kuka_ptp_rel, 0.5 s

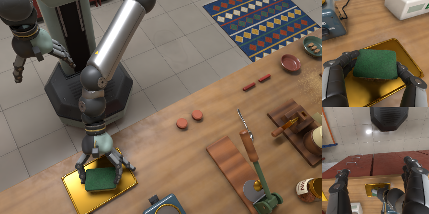R joints -29 139 54 121 -75 41 71, 430 -227 213, 0 0 -100, 0 100 0, 126, tips 0 -75 145, 23 74 147, 0 74 147, -23 74 147. L joints 96 -17 -118 51 -38 -16 -135, 748 -223 30, 71 -29 -65, -43 -90 -7, 85, tips 0 54 145, 23 -45 147, 0 -49 147, -23 -98 133. Torso joints 607. Camera 943 -241 849, -34 34 -88, 53 84 12

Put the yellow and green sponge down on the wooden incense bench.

R: PTP_REL {A1 -0.03, A2 0.03, A3 -0.03, A4 -0.07, A5 0.00, A6 0.00, A7 -0.04}
L: PTP_REL {A1 -0.70, A2 -1.53, A3 -0.18, A4 -1.99, A5 -0.07, A6 0.31, A7 -0.15}
L: GRIP(69.4)
